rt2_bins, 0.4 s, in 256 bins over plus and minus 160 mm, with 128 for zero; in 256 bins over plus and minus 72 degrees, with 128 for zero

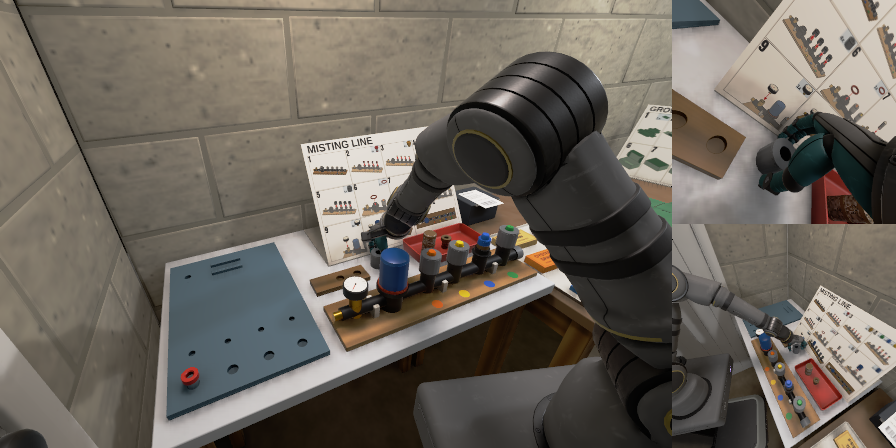R 508 164 845, 0 0 -100, 100 9 0, 50, tips 13 8 105, 20 71 105, 5 70 105. Camera -81 320 1283, 86 -8 -50, -11 -99 -3

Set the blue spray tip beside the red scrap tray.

0 125 121 155 128 128 128 101 128 129 128 128 127 128 129 128 128
